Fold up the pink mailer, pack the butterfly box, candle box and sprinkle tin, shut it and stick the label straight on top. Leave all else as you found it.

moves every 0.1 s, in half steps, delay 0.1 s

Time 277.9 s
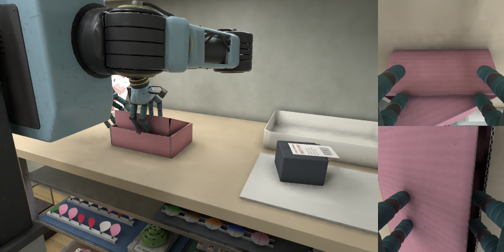C519 R463570456512596526460529413067t519458631i519541631m481541631r481458631e522511404 L431577481554581475544499590079t519548631i519453631m481452631r481549631e336506465

R500512496472500513500
R500514496470500515500t499501501
R500514496470500515500r500502501
R502514498470500515500
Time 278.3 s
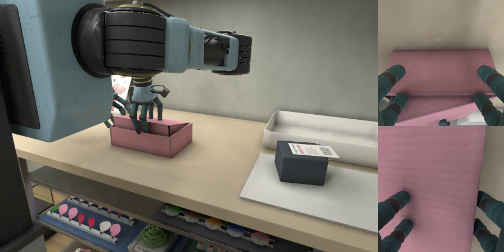C519 R462571456506599512458513410067t519458631i519542632m481542632r481458631e521513405 L430577481554581475544499590079t519548631i519453631m481452631r481549631e336506465

R502514500474500513500i500497499m500497499 Lr500496501
R502512500479500512500t500503500r500503500
Ri500498499r500503500
Ri500501500m500501500r500502500
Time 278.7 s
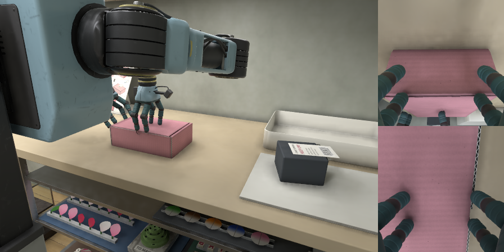C519 R462573455499600499458498409067t518458632i519541631m481540631r481458632e520515406 L431577481554581475544499590079t519548631i519453631m481452631r481548631e336506465

R500502496496500502500i500502500m500502500r500499500
Rt500502500
R500504498
Rm500501500
